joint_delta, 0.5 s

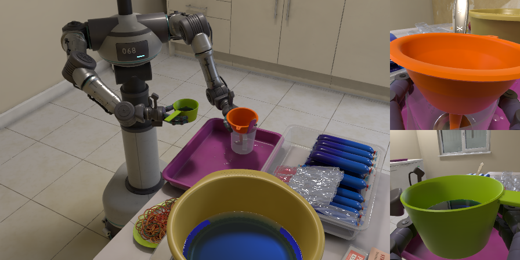R joints 90 4 57 51 54 -42 -40, 473 101 150, 25 97 0, 97 -25 0, 59, tips 0 -35 97, 8 36 97, -8 34 97. L joints 113 0 -14 95 2 63 97, 510 268 99, 98 15 -13, 14 -99 -9, 65, tips 0 39 96, 8 -33 98, -8 -42 97. Torso joints 217. Camera 1437 -108 755, -80 20 -56, 25 97 -2

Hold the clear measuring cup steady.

R488477636601584746287485t500513500i500491500m500489500 L544426571696655635459485t500485500i500508500m500519501
